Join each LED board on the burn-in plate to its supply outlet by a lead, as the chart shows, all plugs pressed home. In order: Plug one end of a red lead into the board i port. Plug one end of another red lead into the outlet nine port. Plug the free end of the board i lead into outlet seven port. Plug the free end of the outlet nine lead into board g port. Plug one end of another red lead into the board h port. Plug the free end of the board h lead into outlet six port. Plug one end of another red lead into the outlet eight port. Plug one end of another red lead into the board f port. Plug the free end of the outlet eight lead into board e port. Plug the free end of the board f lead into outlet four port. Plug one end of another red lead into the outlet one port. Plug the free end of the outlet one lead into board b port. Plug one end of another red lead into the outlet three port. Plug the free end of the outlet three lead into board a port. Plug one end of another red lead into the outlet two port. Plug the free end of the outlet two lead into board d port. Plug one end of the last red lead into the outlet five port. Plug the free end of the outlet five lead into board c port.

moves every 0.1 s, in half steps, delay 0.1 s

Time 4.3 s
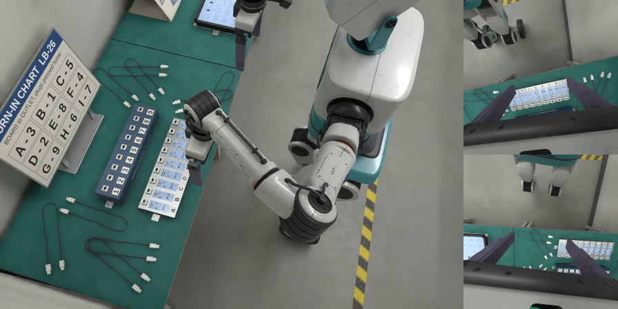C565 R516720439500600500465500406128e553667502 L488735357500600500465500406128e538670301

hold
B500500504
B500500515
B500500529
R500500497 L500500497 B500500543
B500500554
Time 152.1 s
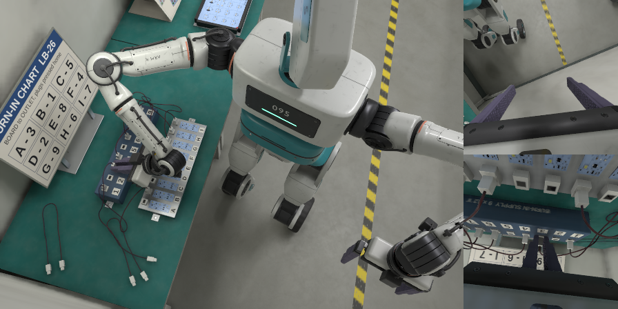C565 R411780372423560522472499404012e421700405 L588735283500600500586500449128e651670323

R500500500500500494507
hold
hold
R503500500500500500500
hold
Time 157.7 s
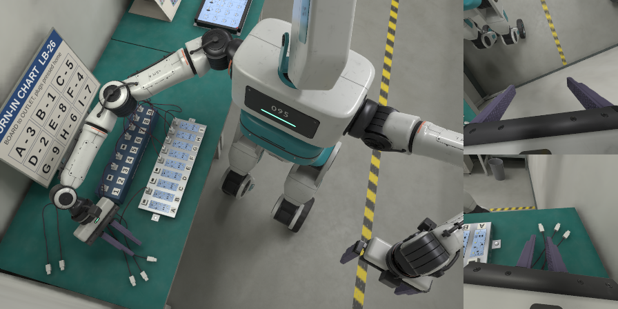C565 R433789308560571463447500415025e425722398 L588735283500600500586500449128e651670323

R500502500
R503502497500500500503
R515502492
R528502483
R538504476
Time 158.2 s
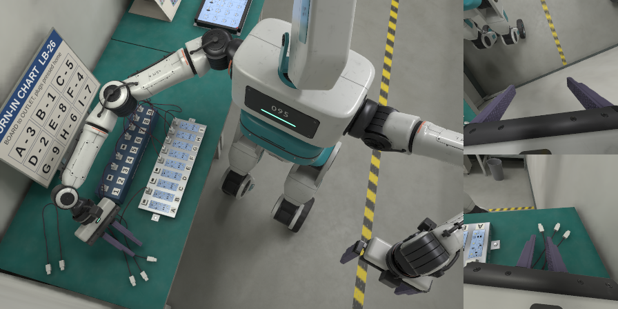C565 R434789307560570462447500415027e425723398 L588735283500600500586500449128e651670323

R540506475
R535510479
R526516484
R515518492
R506516497
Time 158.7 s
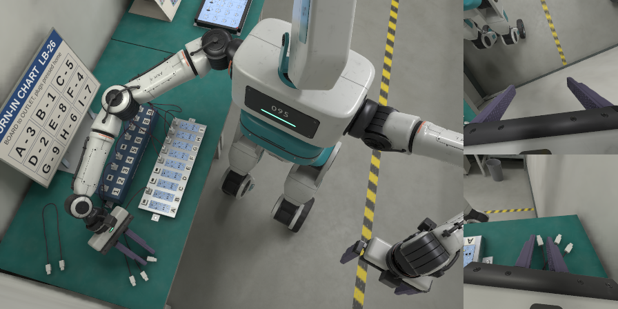C565 R443792301560571462447500415028e427724395 L588735283500600500586500449128e651670323

R499512499501500501500
R497510500
R500506500500500500500
hold
hold
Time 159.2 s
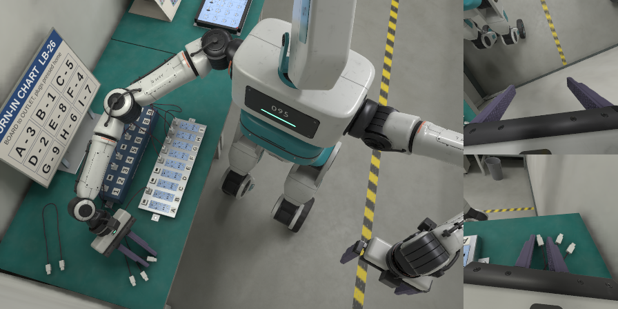C565 R444794301560571463447500415028e428726394 L588735283500600500586500449128e651670323

R501504501500500500472
hold
hold
hold
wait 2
R500504500
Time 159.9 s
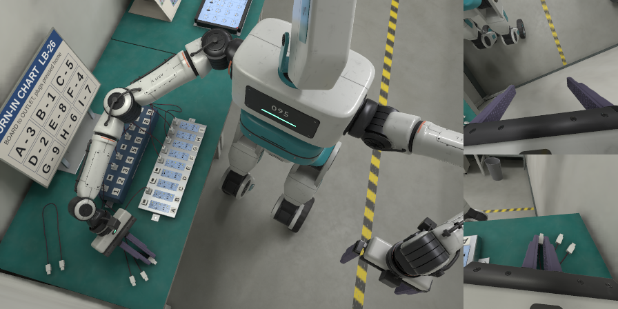C565 R444794301560571462447500415012e428726394 L588735283500600500586500449128e651670323

hold
hold
R500474503503500503500
R498446507504498510500e481458517
R493434519508496530500e473426533
R491440538516496550500e473404530
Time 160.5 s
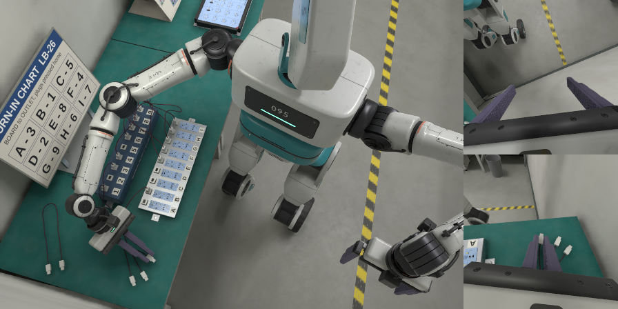C565 R444789302557573464447499415012e426721396 L587735283500600500586500449128e651670323

R486452553520494560500
R483464564524492562500
R481474571527492562500
R479480573528490564500
R481482571529490562500
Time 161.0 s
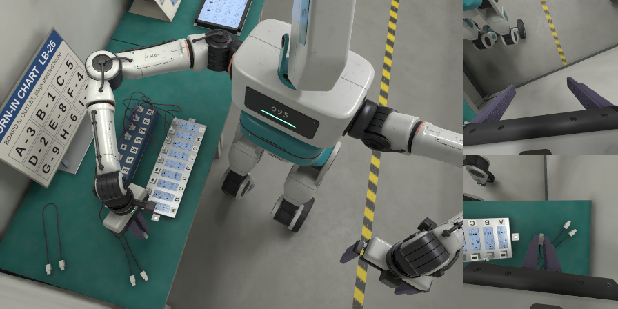C565 R440777316511598481456488411012e422698402 L587735283500600500586500449128e651670323

R481482571534492561500e529444455
R481484574535492560500e535452444
R482488573535494560500e540470437
R489506572537494559500e551494419
R498524564538496554500e557512411
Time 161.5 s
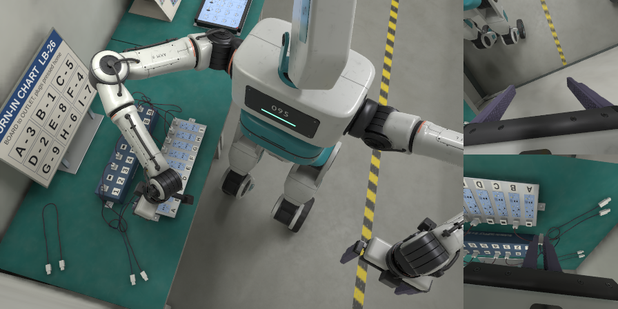C565 R434772338450586510471494405012e429685392 L588735283500600500586500449128e651670323

R509540537526498535500
R519548509509498513500
R514534501
R506514500500500500500
hold
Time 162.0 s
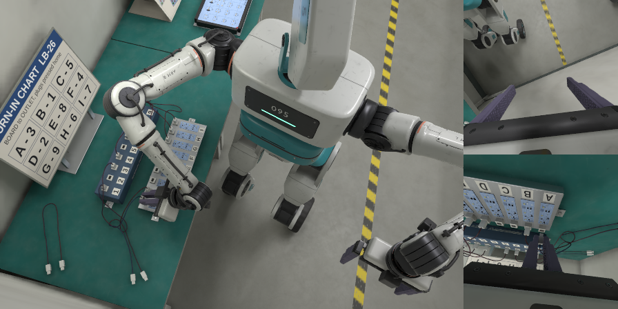C565 R436781345432570521473502404012e439691376 L587735283500600500586500449128e651670323

hold
R500502500
R500508500
R501512501
R501512501
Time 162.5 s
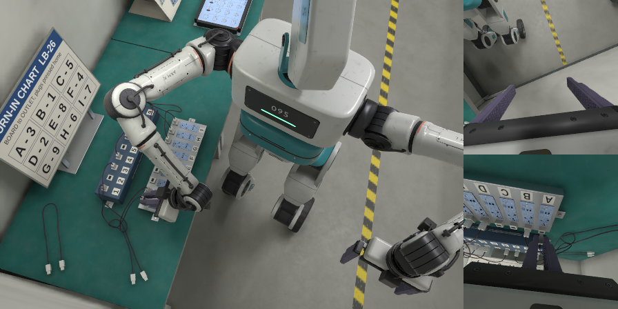C565 R436783345432570521473502404012e440692375 L588735283500600500586500449128e651670323

R500514500
R500514500
R500518500
R500520500
R501522501
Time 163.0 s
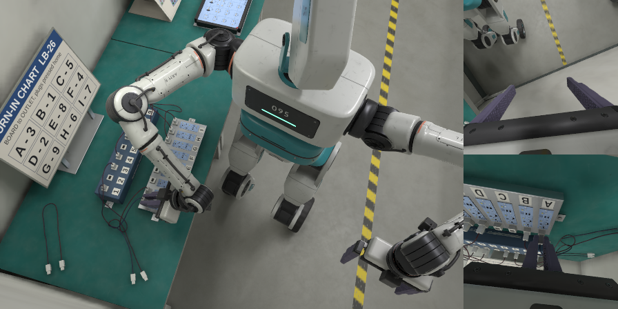C565 R436785345431569521473502404012e440694374 L588735283500600500586500449128e651670323

R501520501
R501516501
hold
hold
R500506500
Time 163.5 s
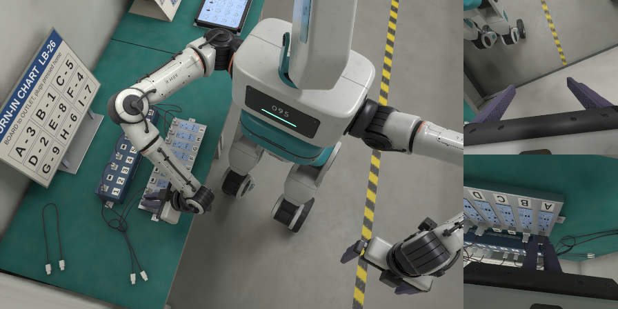C565 R436786345430569521473502404012e441695374 L588735283500600500586500449128e651670323

R500498500500500494513
R500496500
hold
R503496500
R504496499
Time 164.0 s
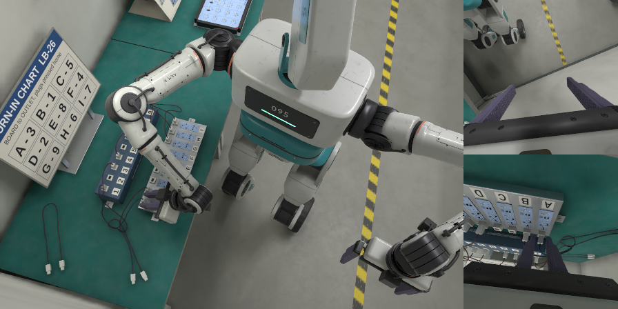C565 R436785345432570521473503404025e440694375 L588735283500600500586500449128e651670323

R516482494499500496500
R529468490496500490500e501470507
R527458492490498471500
R520452493481496452500
R506452489476500444500
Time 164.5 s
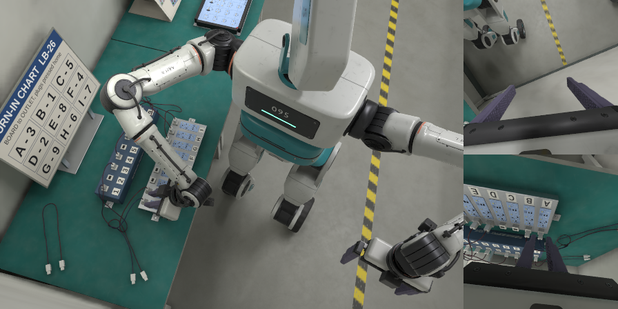C565 R442778343444581516474501403025e437688379 L588735282500600500586500449128e651670323

R495458480475504442500
R489474467473510443500
R484492455473514446500e465528577
R481504449473518446500e476532557
R481508449473522449500e481540547
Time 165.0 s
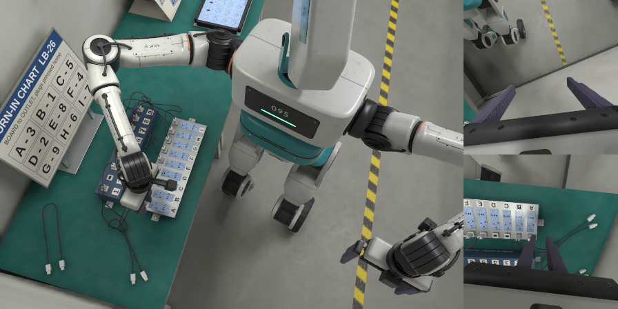C565 R440770335495600494465493407025e422689407 L588735283500600500586500449128e651670323

R480512451473528452500
R479512449471534453500
R480514451471538459500
R483514451472542463500
R483514451474546465500
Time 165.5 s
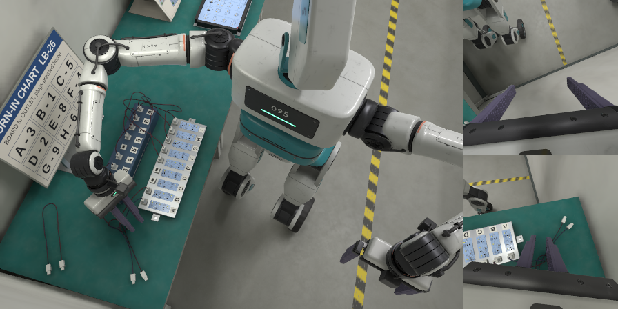C565 R434773321531588464435492424025e418701418 L587735283500600500586500449128e651670323

R483516451475548469500
R484520452477552475500
R487524453480554481500e499512514
R491528460484548488500
R493530466486540494500
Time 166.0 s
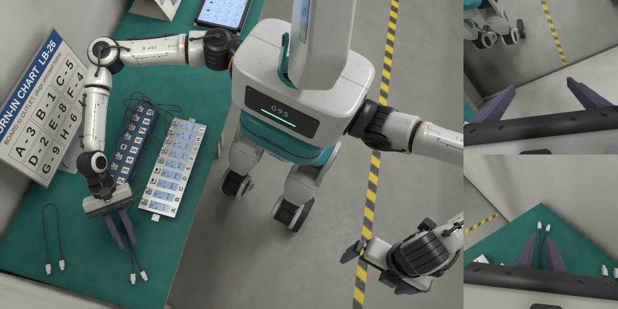C565 R429779307525570433406499465025e417709424 L588735283500600500586500449128e651670323

R499532469489534497500
R504538475493518498500
R504540480
R500530492500502500500
hold
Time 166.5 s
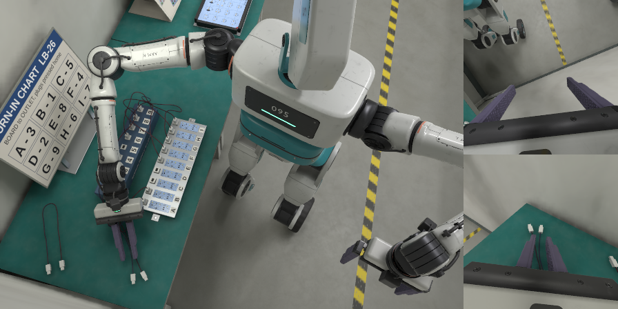C565 R429789300513564425401500483025e418709418 L588735283500600500586500449128e651670323

R500500500500500500500
hold
hold
hold
hold
R502502485500500500497
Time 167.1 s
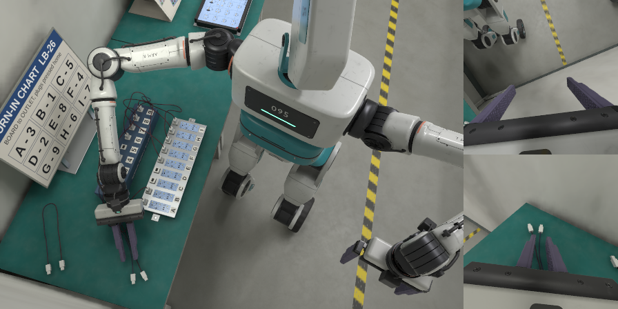C565 R429789300512564424401500484025e418709417 L588735283500600500586500449128e651670323

R505502466
R509504457
R507504454500498500500
R505510461
R503516470
